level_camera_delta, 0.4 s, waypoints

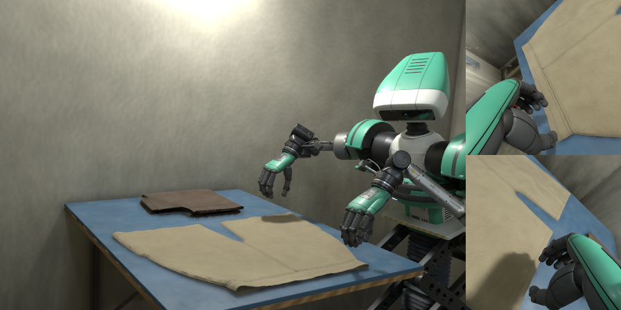R 167 382 1653, 0 100 0, -83 0 -56, 43, tips 16 20 124, 21 77 126, 4 79 125, -12 79 122, -27 81 109. L 336 396 1250, 0 100 1, 86 -1 51, 43, tips 15 -20 124, 21 -77 126, 4 -79 125, -12 -79 122, -27 -81 109. Base. Camera 1270, 1 15 99, 100 -5 0

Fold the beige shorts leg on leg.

R535543511501495500504t499496500i500501500m500499500r500500500l500499500 L490531498500500499504t500504500i500499500m500501500r500500500l500500500 B500500500
